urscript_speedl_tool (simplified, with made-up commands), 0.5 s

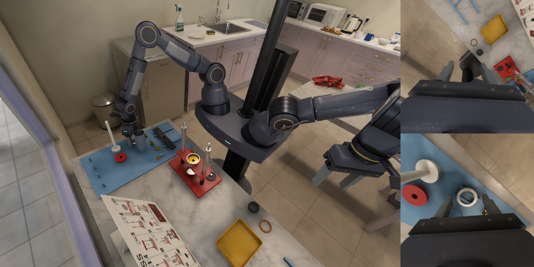R -295 734 681, 0 100 0, 13 0 99, 72. L 391 397 254, 0 100 0, -99 0 12, 63. Base. Camera 762, 7 70 72, 100 -9 0

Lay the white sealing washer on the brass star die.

right: speedl(in_tool([0.001, -0.001, 0.009, 0.00, 0.00, 0.00]), a=5)
right: rq_move(144)
left: speedl(in_tool([0.000, 0.000, 0.000, 0.00, 0.00, 0.00]), a=5)
left: rq_move(109)
set_base([0.000, 0.000, 0.000])
